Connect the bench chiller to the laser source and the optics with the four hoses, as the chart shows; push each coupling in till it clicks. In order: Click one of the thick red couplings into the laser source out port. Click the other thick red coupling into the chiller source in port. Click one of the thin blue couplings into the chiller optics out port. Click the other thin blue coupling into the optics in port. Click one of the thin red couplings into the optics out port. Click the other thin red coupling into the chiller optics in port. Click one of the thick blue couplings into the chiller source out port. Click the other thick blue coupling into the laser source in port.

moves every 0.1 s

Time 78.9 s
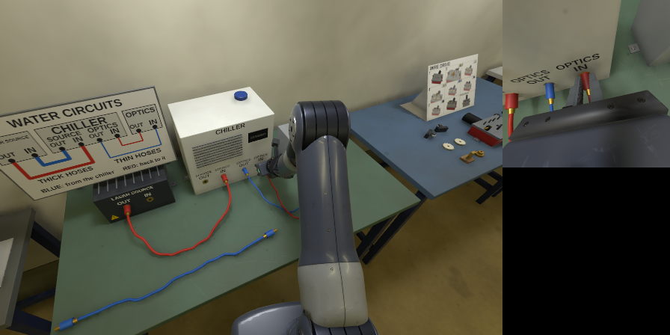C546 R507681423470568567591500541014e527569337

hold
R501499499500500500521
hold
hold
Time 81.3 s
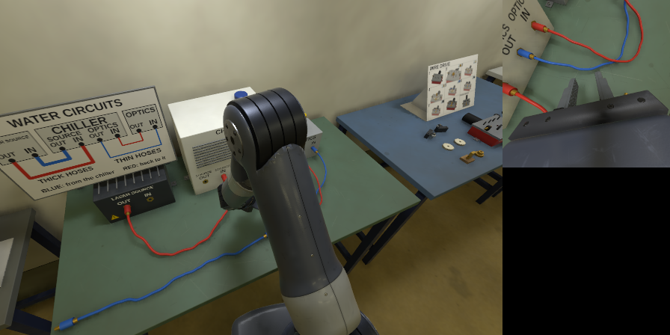C546 R505676375540576551584492447035e501553316

R496503469506517498500
R496504468506518498500
R496505467506518499500
R496506466505517500500
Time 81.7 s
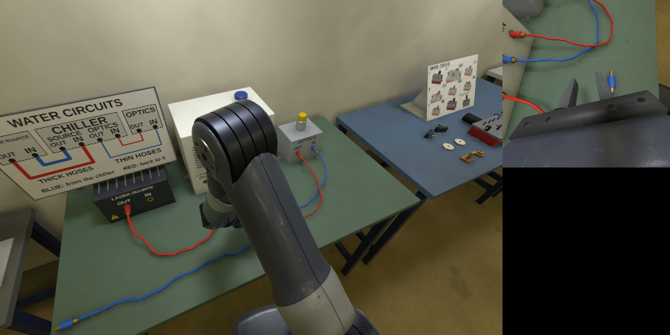C546 R503678361555571545567496425035e491556313

R498510465505517500500
R500516466504518500500
R503518475503516500500
R505517488501512500500
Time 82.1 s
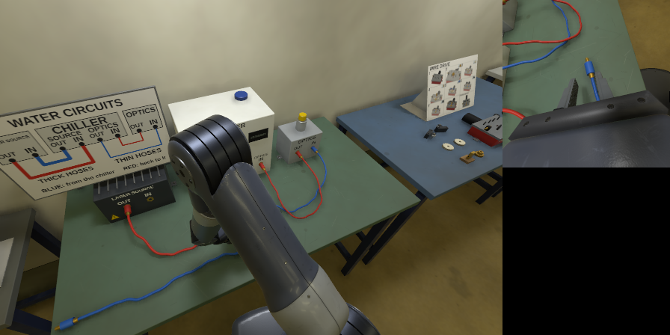C546 R503685348565568534546500411035e482562312

R506512496500507500500
R504505499500503500500
hold
hold
R502500501
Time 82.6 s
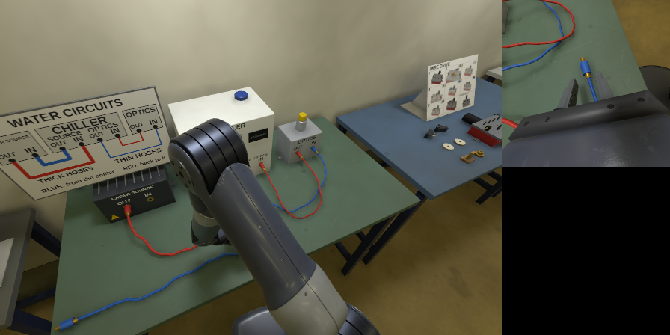C546 R504687348566568531542500409035e481565314

R509503504500497501500
R516507507500495501500
R519508508499494500500
R518508507500494500500
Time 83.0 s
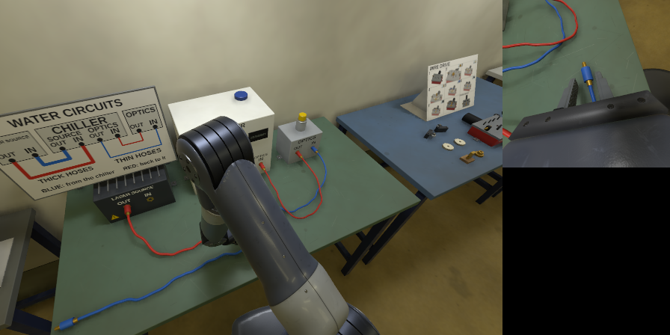C546 R510690351564569535548500412035e483566318

R512509505500496500500
R507511502
R503510501
R502506501
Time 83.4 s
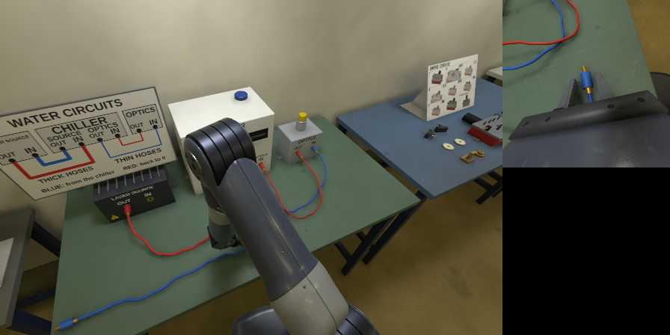C546 R513694352563569537551500414035e484570322

R501503500
hold
hold
R501499499500500500465
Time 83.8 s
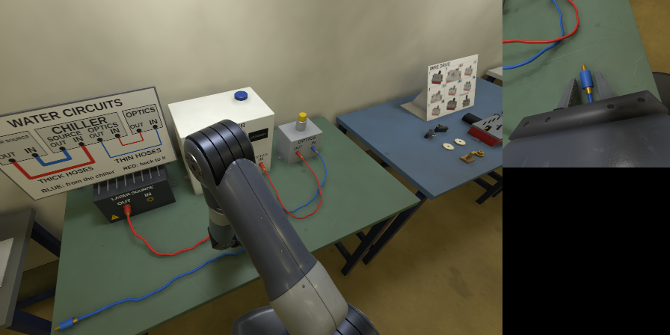C546 R513695352563568537551500414035e483571322

hold
hold
R501500500
hold
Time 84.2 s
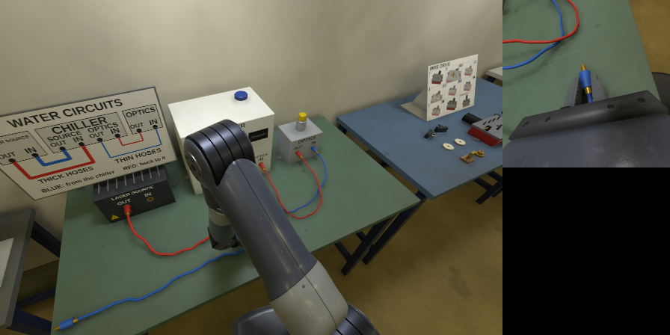C546 R513695352563568537551500414020e483570322

hold
R501498500
R501489500
R502478499
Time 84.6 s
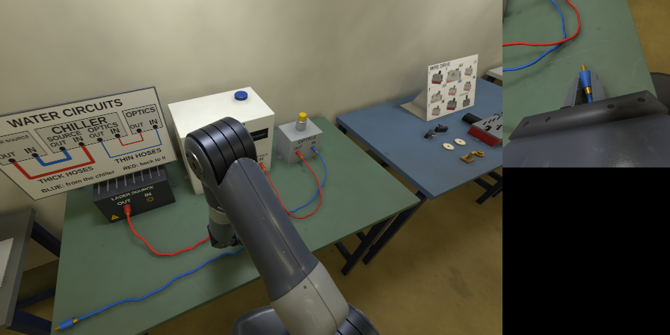C546 R513692352563568537551500414020e484569321

R502470498
R501467499
R501479499
hold
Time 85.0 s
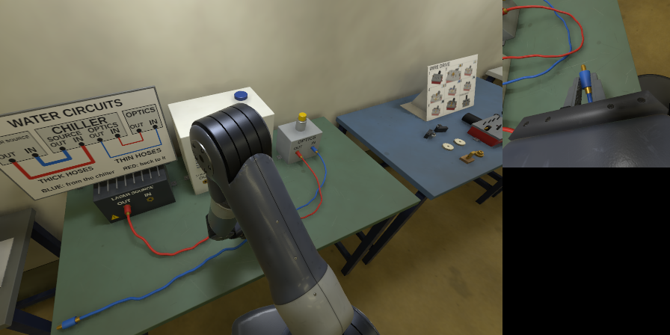C546 R513681352563569537551500414020e489559315

R501499500
hold
R500499500501499501500
R496496501500495500500
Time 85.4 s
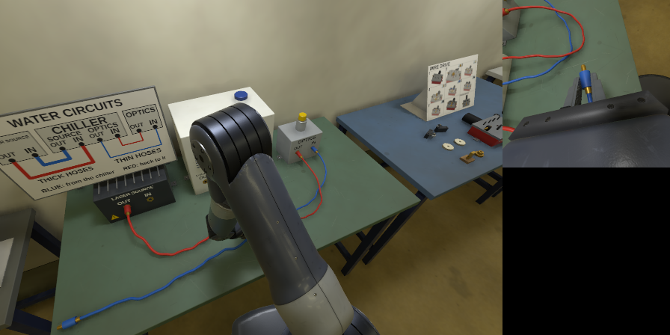C546 R513681353562568538552500415020e489558315

R490492501499491499500
R484490502500487499500
R479489505500484499500
R477490507499483499500
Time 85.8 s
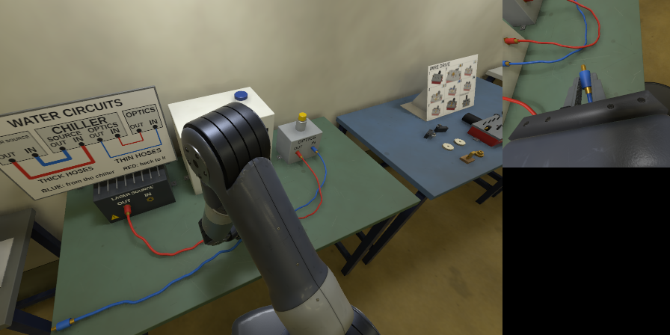C546 R504677355554568550569498428020e488555310

R476491509499483499500
R476493511500483499500
R476495512500483498500
R476496513500482498500
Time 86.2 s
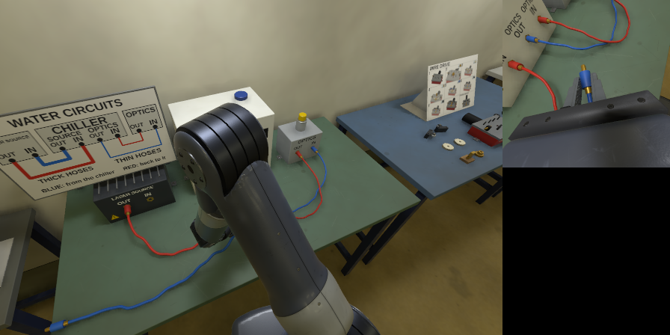C546 R494674359542567562585495447020e487554306

R476497514500483498500
R475498515500483498500
R476499514500483498500
R477499514500483498500
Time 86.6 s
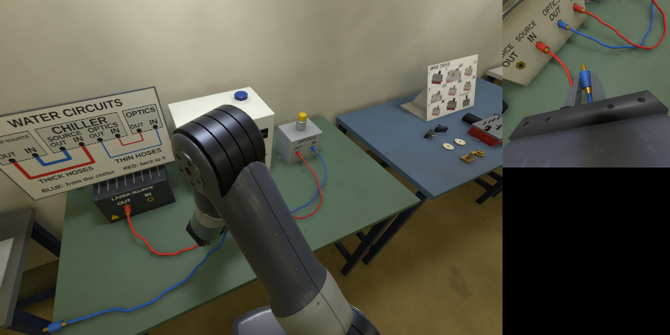C546 R482674366526566571596492472020e486554306

R477500515500483498500
R477501515499483498500
R477501516499483498500
R478501517500483498500
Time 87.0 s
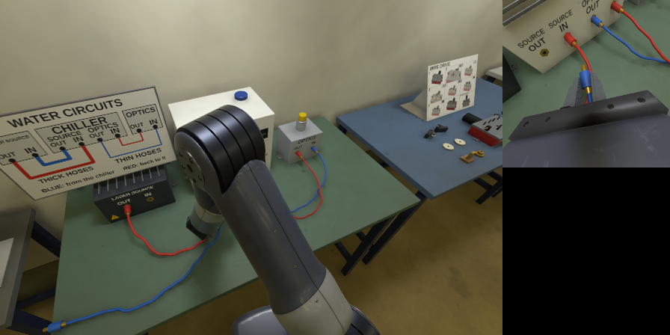C546 R472675373510566575599488497020e486556308

R479502517500483498500
R479503517500483497500
R479505519500482497500
R481506520500483497500
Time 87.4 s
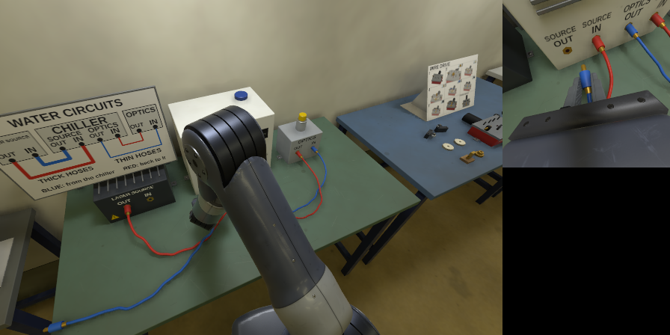C546 R462677382493566575596484523020e487559313

R483508521500484496500
R487508520500487497500
R490507517500490498500
R495503509
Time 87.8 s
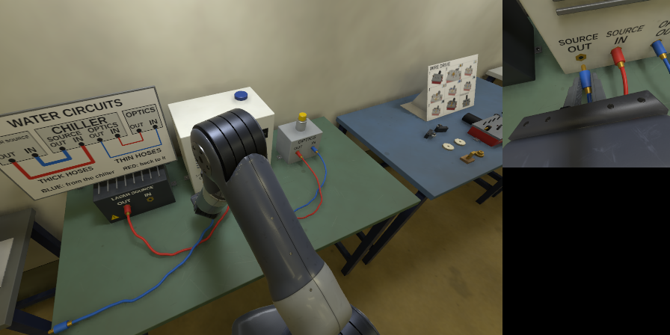C546 R457681390483567573590479539020e488563319

R499501502500498500500
hold
hold
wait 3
R501498499
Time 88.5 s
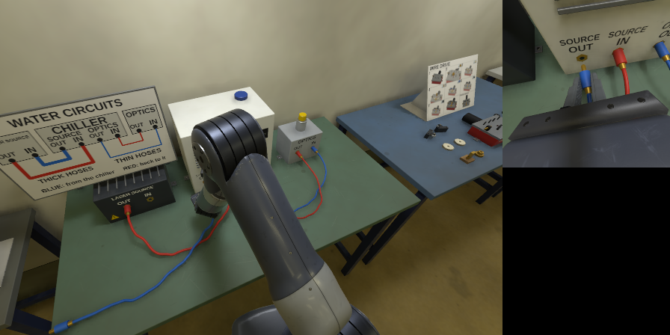C546 R456681390483567573589480540020e488564319

hold
hold
hold
R501500504
R500502508
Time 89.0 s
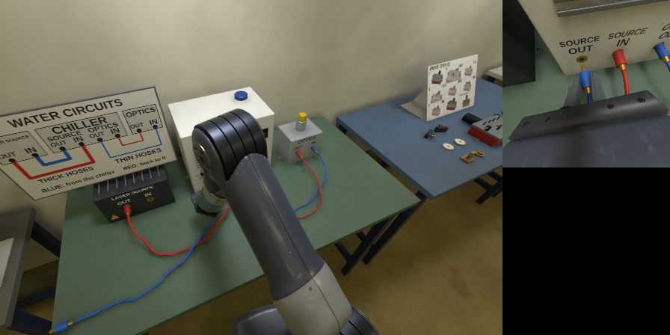C546 R456681391483566573589480540020e488564320

R499502508
R498500506
R498499505
R498499506
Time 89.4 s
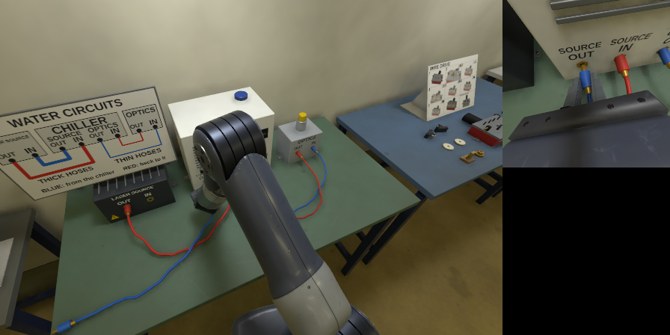C546 R455682394483567573589480540020e488566321

R497498507
R497498508
R497498509
R497498511
